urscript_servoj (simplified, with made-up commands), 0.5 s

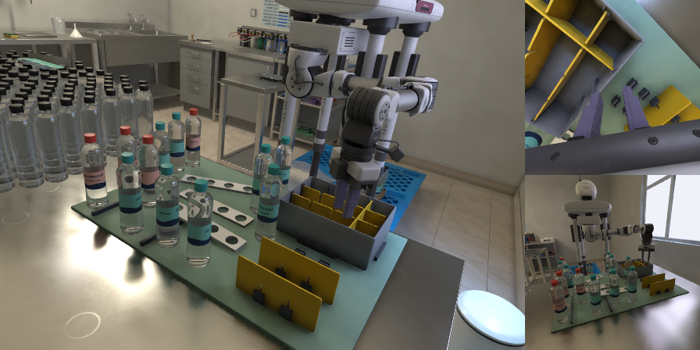R joints -99 96 87 97 -96 -92 29, 579 403 147, 0 0 -100, 46 89 0, 28. Torso joints 616. Base. Camera 1187 700 513, -67 -60 -43, -70 71 11
servoj([-1.7231, 1.6680, 1.5211, 1.6922, -1.6762, -1.6103, 0.5003])
rq_move(190)
set_torso([0.616])
set_base([0.000, 0.000, 0.0000])

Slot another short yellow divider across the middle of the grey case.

servoj([-1.5689, 1.6562, 1.5321, 1.5394, -1.6548, -1.6129, 0.8631])
